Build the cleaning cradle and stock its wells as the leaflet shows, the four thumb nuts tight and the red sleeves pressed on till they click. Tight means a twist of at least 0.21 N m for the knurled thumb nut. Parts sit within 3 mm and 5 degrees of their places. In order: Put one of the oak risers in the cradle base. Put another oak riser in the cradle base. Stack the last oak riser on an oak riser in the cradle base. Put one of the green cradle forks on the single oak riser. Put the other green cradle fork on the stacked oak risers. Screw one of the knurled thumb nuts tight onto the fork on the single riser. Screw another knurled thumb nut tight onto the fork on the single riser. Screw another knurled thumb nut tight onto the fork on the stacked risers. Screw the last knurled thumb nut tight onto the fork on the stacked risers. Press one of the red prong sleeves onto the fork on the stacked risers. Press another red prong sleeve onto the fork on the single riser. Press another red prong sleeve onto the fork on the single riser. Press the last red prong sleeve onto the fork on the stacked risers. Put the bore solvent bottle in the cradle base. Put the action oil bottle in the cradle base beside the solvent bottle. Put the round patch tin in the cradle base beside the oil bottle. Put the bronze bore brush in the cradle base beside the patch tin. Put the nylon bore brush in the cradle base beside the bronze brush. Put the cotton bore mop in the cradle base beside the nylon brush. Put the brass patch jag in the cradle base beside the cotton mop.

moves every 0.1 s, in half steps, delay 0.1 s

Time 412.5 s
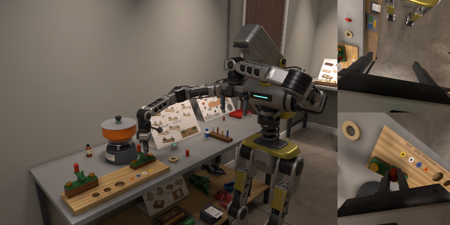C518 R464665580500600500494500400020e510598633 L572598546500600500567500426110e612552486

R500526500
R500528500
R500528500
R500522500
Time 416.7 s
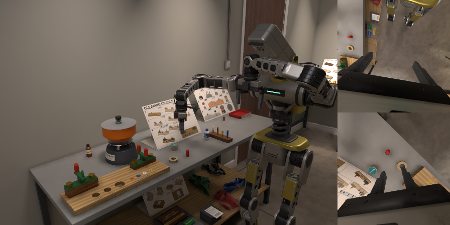C518 R513650616500600500507500400042e544589681 L594598566500600500567500426110e634552507

hold
hold
hold
hold
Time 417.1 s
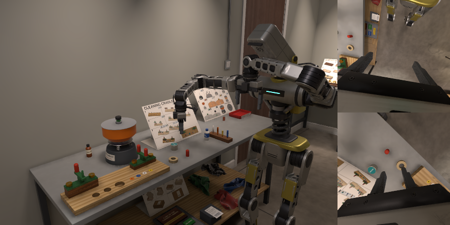C518 R513650615500600500507500400042e543589680 L594598566500600500567500426110e634552506

R507516505
R516536510500498500500
R527558516
R531572520500496500500
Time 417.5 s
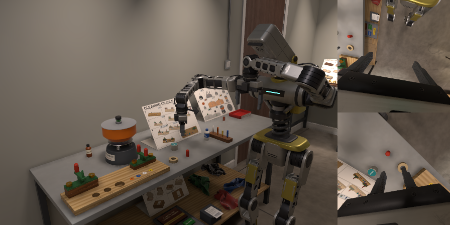C518 R515656617500600500508500400042e544590681 L594598566500600500567500426110e634552506

R531574520
R529570516500498500500
R522560513500498500500
R515548508
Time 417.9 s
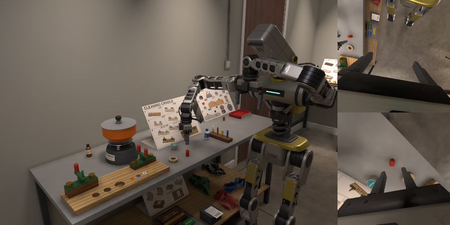C518 R521672621500600501510500400042e546591684 L594598566500600500567500426110e634552506

R506534503
R502522502
R500510502
hold
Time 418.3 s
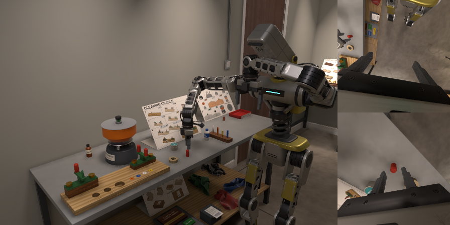C518 R523678622500600500510500401042e546593683 L594598566500600500567500426110e634552506

R500500500
hold
R500504500
R498520500
R496538501
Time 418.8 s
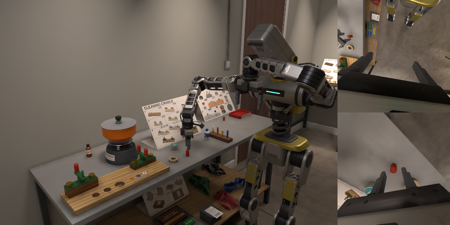C518 R523679622500600500510500401042e546593683 L594598566500600500567500426110e634552506

R496544501498498500500
R498540500
R500530502
R500520500
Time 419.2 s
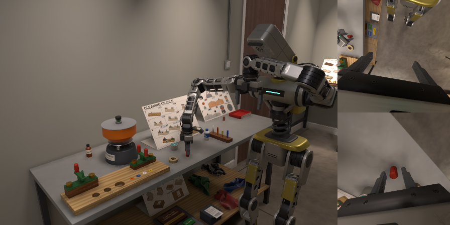C518 R522688622500600499511499401042e544596681 L594598566500600500567500426110e634552506

hold
hold
R500500500500500500460
R500500500500500500460
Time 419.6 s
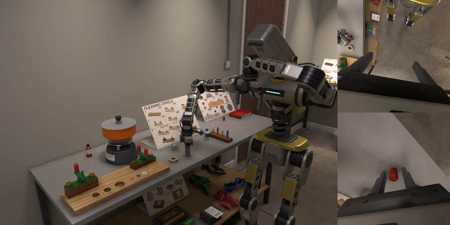C518 R522690622500600499511499401042e544597680 L594598566500600500567500426110e634552506

R500500500500500500465
hold
hold
hold
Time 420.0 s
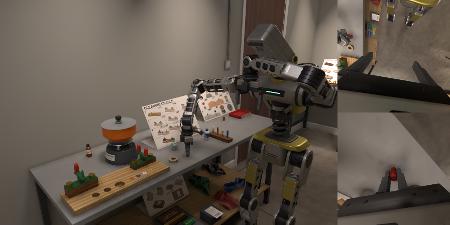C518 R522690622500600499511499401017e544597680 L594598566500600500567500426110e634552506

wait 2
R498482500
R496460499
R484436488500492500500
R469422480500484500500
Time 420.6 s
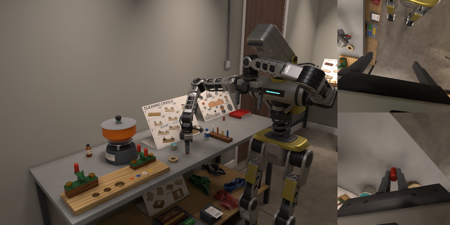C518 R521684622500600499512499401017e545595681 L594598566500600500567500426110e634552506

R451420470500478500500
R440426464502472500500
R434430459502468500500e472494459
R431434457500468500500
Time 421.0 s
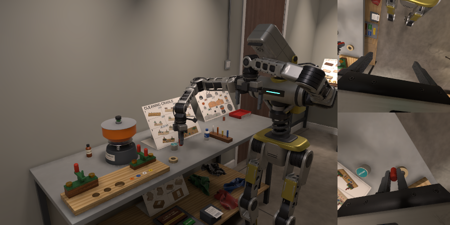C518 R508665614500600500533500406017e541593676 L594598566500600500567500426110e634552506

R429434457500468500500
R432436459500468500500
R438440460500470500500
R445448465500472502500
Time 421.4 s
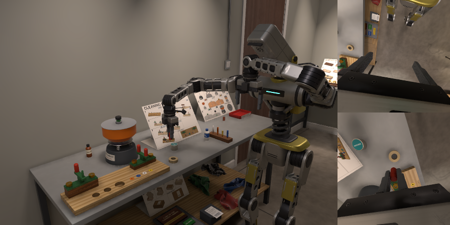C518 R495652606501600500552499415017e536592667 L594598566500600500567500426110e634552506

R454456472500478502500
R465466479500482502500
R473476484500488500500
R482484490500492500500
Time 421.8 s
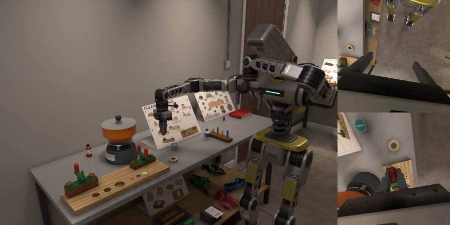C518 R486643599501600500566500425017e532590655 L594598566500600500567500426110e634552506

hold
R498498500
R500500500
hold
B501500500
B505500500
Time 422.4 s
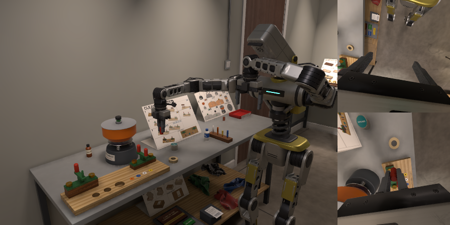C518 R485642599500600500567500426017e532590653 L594598566500600500567500426110e634552506

B512500500
B522500500
B531500500
B538500500
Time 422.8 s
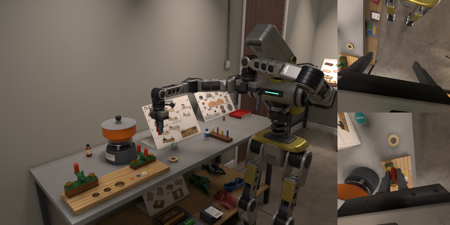C518 R481642596500600500567500426017e528590650 L590598563500600500567500426110e630552503

B545500501
B552500501
B558500500
B562500500
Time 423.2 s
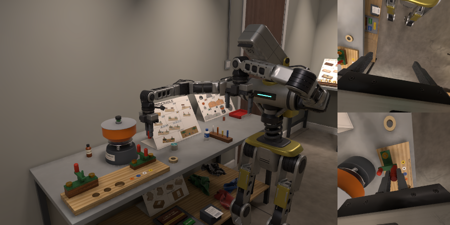C518 R467642582500600500567500426017e514590637 L576598549500600500567500426110e616552490

B565500500
B568500501
B569500501
B569500500
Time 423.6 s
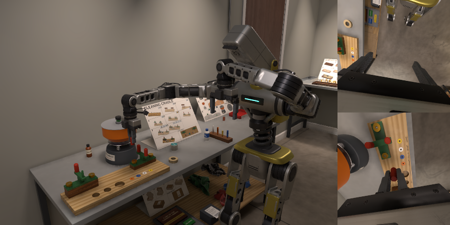C518 R446642563500600500567500426017e492590618 L555598530500600500567500426110e595552471

B568500500
B566500500
B562500501
B558500501
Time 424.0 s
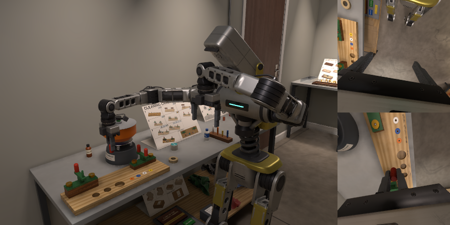C518 R423642543500600500567500426017e470590597 L532598510500600500567500426110e573552451

B553500500
B546500500
B539500500
B531500500
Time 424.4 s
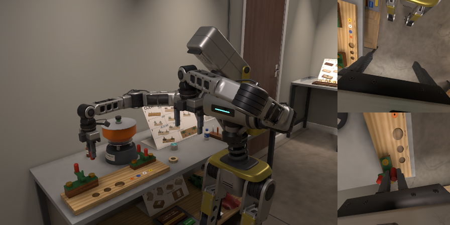C518 R406642526500600500567500426017e453590581 L515598494500600500567500426110e555552435

B523500500
B514500501
hold
hold
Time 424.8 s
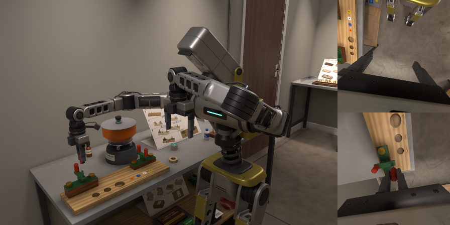C518 R398642519500600500567500426017e445590574 L507598486500600500568500426110e548552428

hold
hold
hold
hold
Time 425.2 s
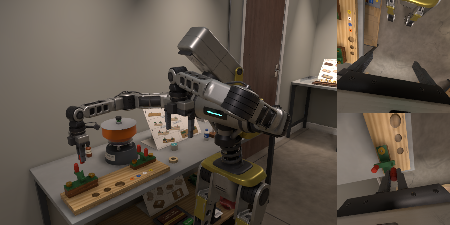C518 R398642519500600500567500426017e445590574 L507598487500600500568500426110e548552428

hold
R494512503
R488522504500502500500
R492524503
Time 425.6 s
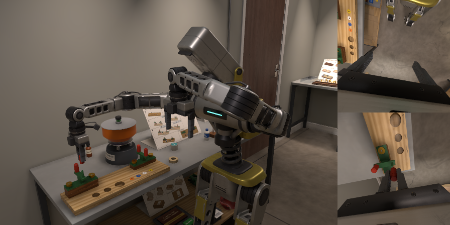C518 R397643519500600500567500426017e445590574 L507598487500600500568500426110e548552428

R496518501
R500510500
hold
hold
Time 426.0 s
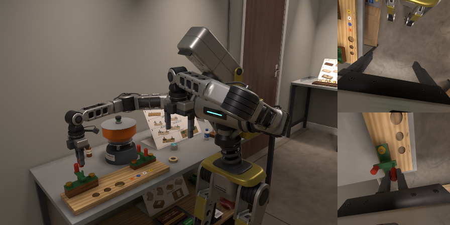C518 R396647520500600500567500426017e445592573 L507598487500600500568500426110e548552428

hold
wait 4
R500512502
R500524502
R498528502
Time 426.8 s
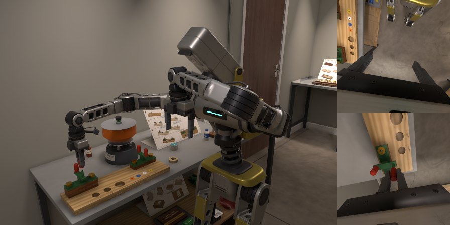C518 R396649520500600500567500426017e445592574 L507598487500600500568500426110e548552428

R498522500
R500516500
R500510500
hold
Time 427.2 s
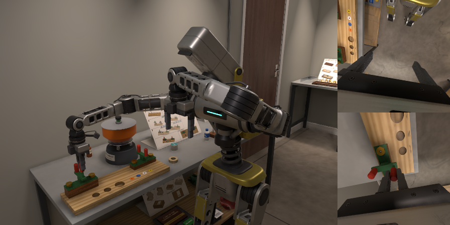C518 R396653520500600500567500426018e445594573 L507598487500600500568500426110e548552428

hold
hold
R500512500
R500526500
R500534500
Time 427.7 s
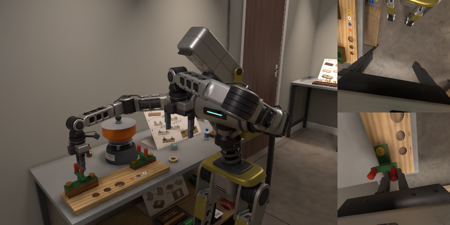C518 R396654520500600500567500426020e445595573 L507598487500600500568500426110e548552428

R500532500
R500526500
R500520500
R500524500
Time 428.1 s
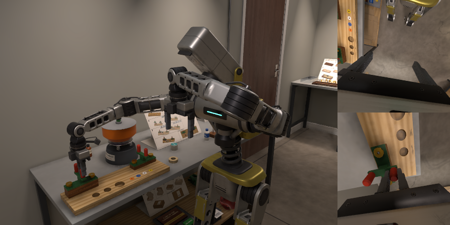C518 R396660520500600500567500426020e445597573 L507598487500600500568500426110e548552428

R500530502502500500500
hold
hold
R500518502
R500510502
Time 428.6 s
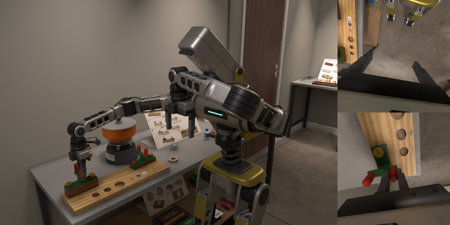C518 R396661520500600499567500425020e445597572 L508598487500600500568500426110e548552427

R500502502
R500498502
R500496500
hold
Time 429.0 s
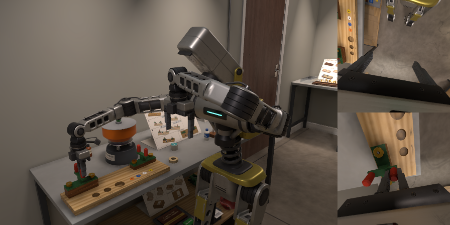C518 R396661520500600500567500425020e445597573 L507598487500600500568500426110e548553428

hold
R500496502502500500512
hold
hold
hold
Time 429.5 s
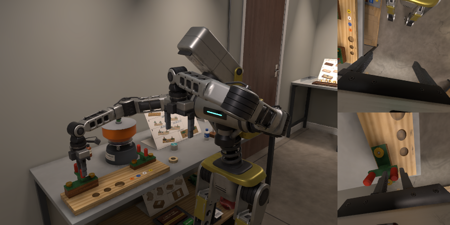C518 R396660520500600500567500425032e445597573 L507598487500600500568500426110e548552428

R500490498
R502472498
R502452502500502500500
R501434510500504500500e500472514
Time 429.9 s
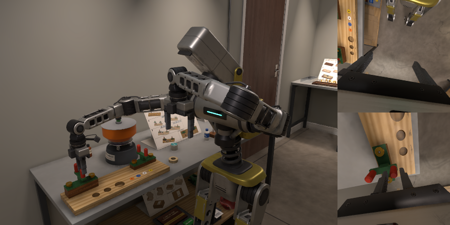C518 R396656520500600500567500425032e445596573 L507598487500600500568500426110e548552428

R503430524502510500523e501470520
R506440546506520501500e507472535
R509456561508528501500
R510472569510532503500
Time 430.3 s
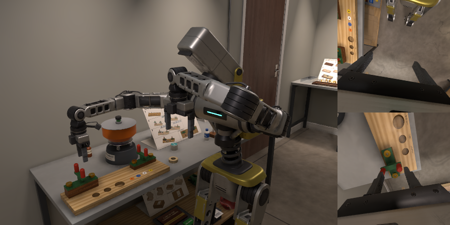C518 R397642527499600503558503418055e446590578 L507598486500600500568500426110e548553428

R510480573510534503500
R510482573508534503500
R510484573509534505500
R510484573511534505500
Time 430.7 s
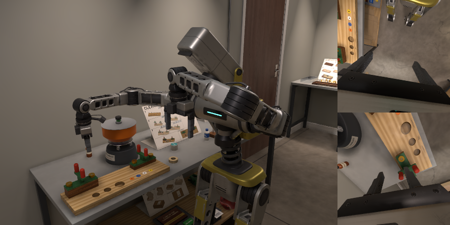C518 R399637543498599510535510407055e449588589 L507598487500600500568500426110e548553428

R510482573511534505500
R510482573509532505500
R511484575509532507500
R510484573509534507500
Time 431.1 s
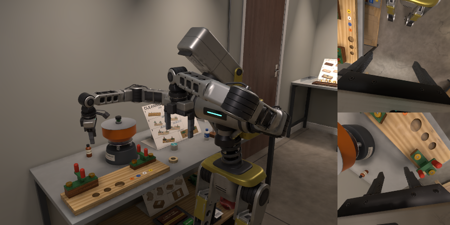C518 R401634559498598518510518402055e454587598 L507598487500600500568500426110e548553428

R510482573509534507500
R510482573509532509500
R510484569509530509500
R509486561507528507500
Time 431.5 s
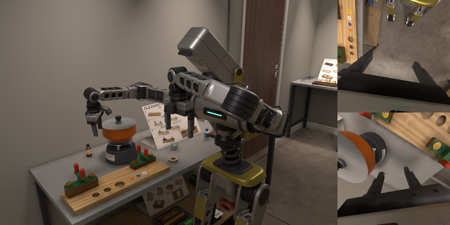C518 R403630576497597525484524404055e460586606 L507598487500600500568500426110e548553428

R507488551507524507500
R506490542507518507500
R504494532505512503500
R503496522502508502500
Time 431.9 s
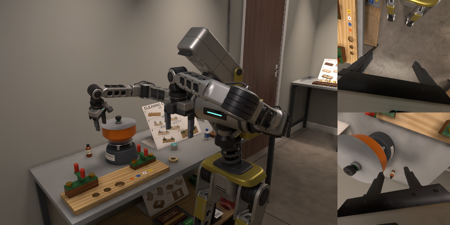C518 R405627587496595530467527410055e465586612 L507598487500600500568500426110e548553428

R502498512500506502500
R501498504
hold
hold
hold
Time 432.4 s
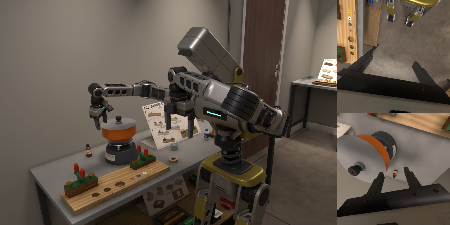C518 R405627589496595530464527411055e466585613 L507598487500600500568500426110e548553428

B503500500
B512500500
B525500499
B538500499
B549500499
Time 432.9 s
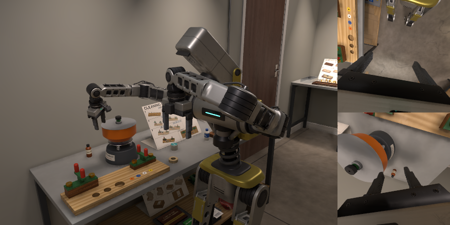C518 R402627586496595530464527411055e462585609 L504598484500600500567500426110e544553424

B556500499
B561500498
B562500498
B561500499
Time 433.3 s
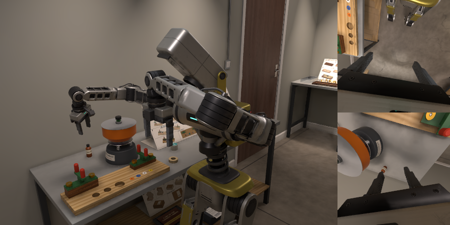C518 R382627568496595530463527411055e440585589 L483598465500600500567500426110e521553404

B556500499
B549500499
B539500499
B527500499
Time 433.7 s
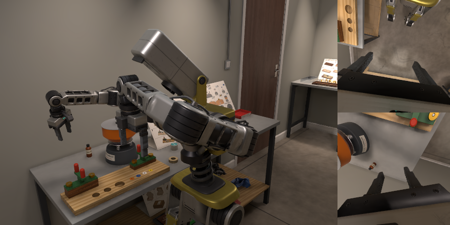C518 R364627552497595531463527411055e424585575 L465598449500600500567500426110e504553389

B514500499
hold
hold
hold
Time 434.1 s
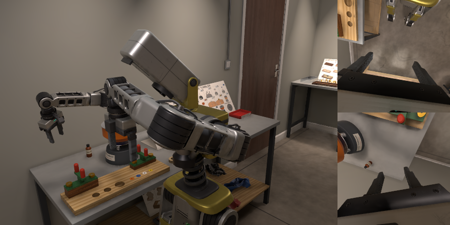C518 R360627549497595531463527411055e421585572 L461598446500600500567500426110e501553386

hold
hold
hold
hold
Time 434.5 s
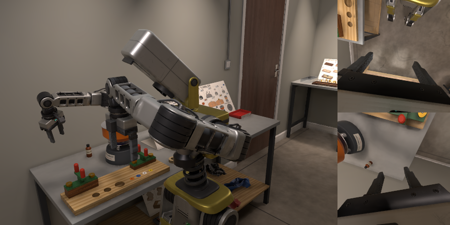C518 R360627549497595530463527411055e421585573 L461598446500600500567500426110e501553387

R502506514502506502500
R504516528503512504500
R506524546505520507500
R508530559508526511500
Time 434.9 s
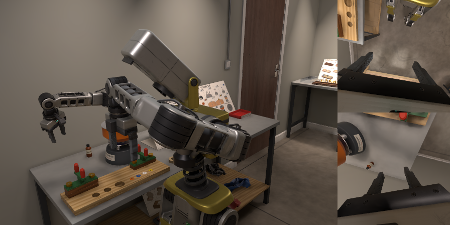C518 R361629553497595532457528414055e423585574 L461598446500600500567500426110e501553387

R510536569508530513500
R510538573508530513500
R510536573508530513500
R510536573508530515500
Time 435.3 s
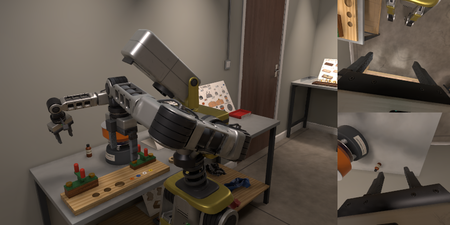C518 R363637568496592539437527428055e429584579 L461598446500600500567500426110e501553387

R510536571508532515500
R510538571508530515500
R510538571508530517500
R512536573508530517500
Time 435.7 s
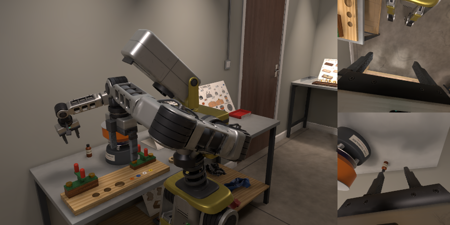C518 R365646586495589546417522449055e435583583 L461598446500600500567500426110e501553387

R510536573508528517500e513504508
R510536571508528517500
R510536571509528519500
R510536571509528519500
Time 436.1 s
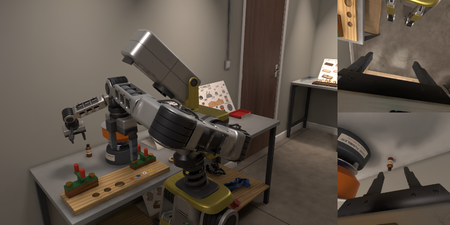C518 R367653600495585552406514467055e437583584 L461598446500600500567500426110e501553387

R509534563506524517500
R508532553506520515500
R506534542506516511500
R504534530503512510500
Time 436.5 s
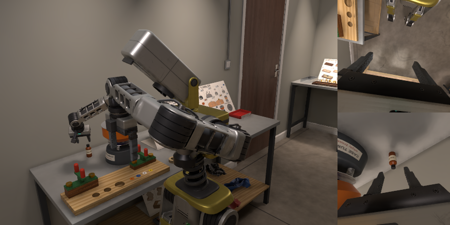C518 R369661614494582557401503485055e437584584 L461598446500600500567500426110e501553387

R502528516
R501520506500502502500
R500510502
R500504500
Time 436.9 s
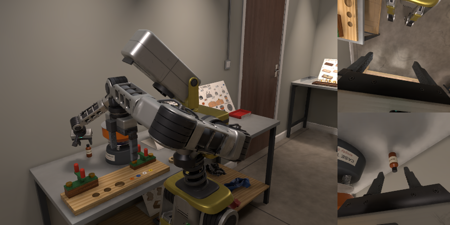C518 R369667617494581558401500489055e434585582 L461598446500600500567500426110e501553387

hold
hold
R499512508
R499526518
R498540529
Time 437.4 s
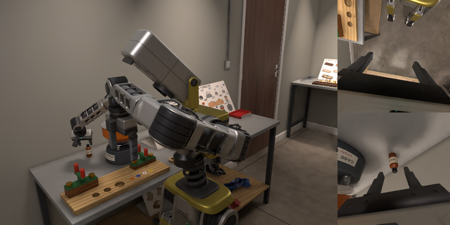C518 R369669618494581558401500489055e432585581 L461598446500600500567500426110e501553387

R499548535
R497546533
R496540529
R497532525
